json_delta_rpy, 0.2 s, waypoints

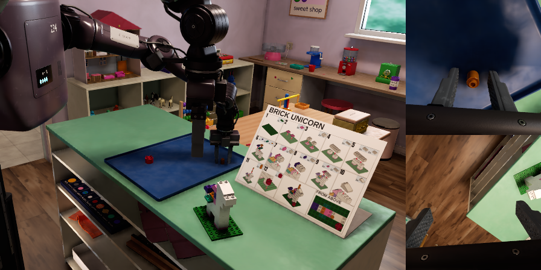R 488 -153 378, 0 0 -100, 0 100 0, 110. L 565 476 19, 0 0 -100, 99 10 0, 38. Base. Camera 509 -782 644, -2 92 -38, 100 4 5

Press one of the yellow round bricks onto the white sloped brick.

{"right": {"position": {"x": 0.3, "y": -0.1, "z": -0.1}, "rotation": {"roll": 0.1, "pitch": 0.1, "yaw": 0.0}}, "left": {"position": {"x": -0.2, "y": 0.1, "z": -0.2}, "rotation": {"roll": 0.1, "pitch": 0.0, "yaw": 0.0}, "grip": 0.00}, "base": {"forward": 0.0, "left": -0.1, "turn_left": 0.0}}
